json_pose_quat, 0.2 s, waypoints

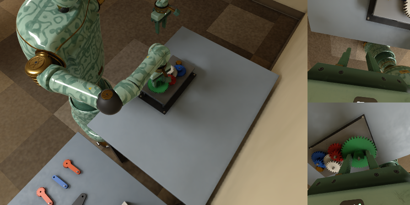R 502 -43 938, 0 0 -100, -58 -82 0, 42. L 434 270 986, 0 0 -100, -41 -91 0, 46. Base. Camera 633 -598 1803, -13 45 -88, 97 26 -1
{"right": {"position": [0.502, -0.043, 0.938], "rotation": [0.001, -0.953, 0.304, 0.001], "gripper": 0.042}, "left": {"position": [0.434, 0.270, 0.986], "rotation": [0.001, -0.978, 0.210, 0.001], "gripper": 0.046}, "base": [0.000, 0.000, 0.000]}

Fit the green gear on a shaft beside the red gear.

{"right": {"position": [0.501, -0.043, 0.951], "rotation": [0.001, -0.953, 0.304, 0.002], "gripper": 0.047}}
